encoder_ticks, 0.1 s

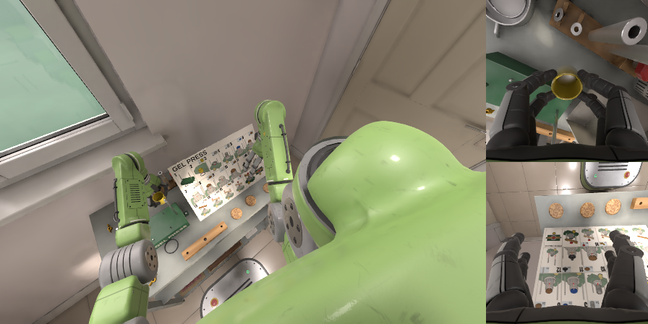R joints 30 -38 95 61 106 164 -14, 380 -371 226, 0 0 -100, 0 100 0, 126, tips 18 -74 147, 18 74 147, -18 74 147, -18 -74 147. L joints -16 20 34 45 138 122 -88, 588 49 95, 1 0 -100, 47 -88 1, 29, tips 19 23 146, 18 -23 146, -18 -23 146, -18 23 146. Torso joints 736. Base. Camera 93 -47 814, 47 -36 -81, -61 -79 0
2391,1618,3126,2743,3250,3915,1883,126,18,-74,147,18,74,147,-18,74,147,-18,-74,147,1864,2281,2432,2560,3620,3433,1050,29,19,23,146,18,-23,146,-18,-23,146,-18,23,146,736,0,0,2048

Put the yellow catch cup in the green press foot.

2390,1619,3125,2744,3250,3915,1884,126,18,-74,147,18,74,147,-18,74,147,-18,-74,147,1890,2113,2578,2640,3551,3540,876,15,18,11,142,18,-5,140,-18,-5,140,-18,5,140,736,0,0,2048
